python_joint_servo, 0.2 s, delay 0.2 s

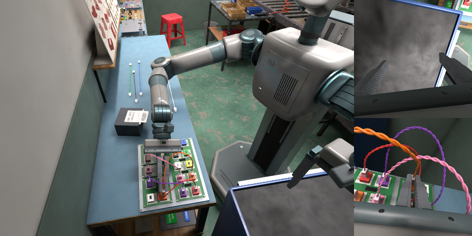R joints 74 26 -81 97 -112 36 -3, 700 99 867, 37 76 -54, 93 -33 17, 8. L joints 128 68 -101 117 -66 106 -130, 452 400 1063, 0 0 -100, 0 -100 0, 128. Torso joints 591. Base. Camera 805 403 1509, -33 -63 -70, -88 47 -1
right.servo_j([1.289, 0.460, -1.421, 1.695, -1.950, 0.630, -0.050])
right.gripper.move(0.008)
left.servo_j([2.240, 1.192, -1.756, 2.034, -1.150, 1.850, -2.263])
left.gripper.move(0.128)
torso.move(0.591)
base.move(0.000, 0.000, 0.000)

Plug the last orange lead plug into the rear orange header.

right.servo_j([1.277, 0.454, -1.432, 1.678, -1.937, 0.621, -0.080])
right.gripper.move(0.000)
left.servo_j([2.240, 1.192, -1.757, 2.032, -1.151, 1.850, -2.265])
